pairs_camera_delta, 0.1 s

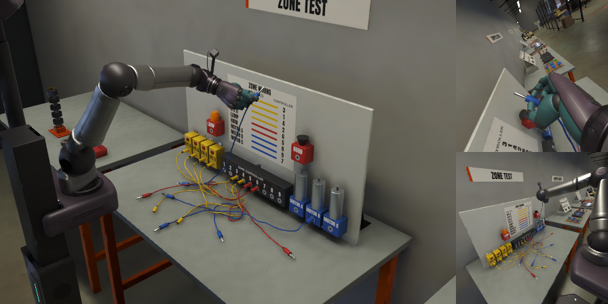R 99 -182 1632, 91 21 35, 24 43 -87, 3, tips 17 33 107, 18 57 109, 7 45 62, -10 44 55, -22 43 50. Base. Camera 1077, -2 -89 -45

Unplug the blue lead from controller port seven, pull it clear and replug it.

position x=+11 y=-32 z=-47 rotation rx=+0.0 ry=+1.2 rz=-0.2 grip=-3 thumb thumb_x=+0 thumb_y=+10 thumb_z=-6 index index_x=+3 index_y=-13 index_z=-9 middle middle_x=+0 middle_y=+0 middle_z=+0 ring ring_x=+0 ring_y=+0 ring_z=+0 little little_x=+0 little_y=+0 little_z=+0 | base forward=+0 left=+0 turn_left=+0.0
